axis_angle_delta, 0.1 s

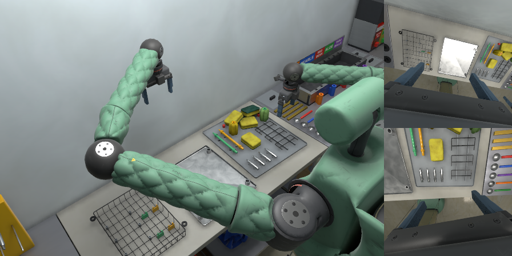R 589 -388 1113, 2 2 -100, 17 -98 -1, 110. L 824 175 1344, 0 0 -100, 0 -100 0, 110. Base. Camera -216 740 2171, 62 -43 -66, -61 -79 -6

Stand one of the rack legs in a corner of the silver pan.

right position: 0.2 0.9 -0.1; rotation: -0.38 -0.37 0.85 1.2
left position: 0.0 0.0 0.0
base: 0.0 0.0 0.0
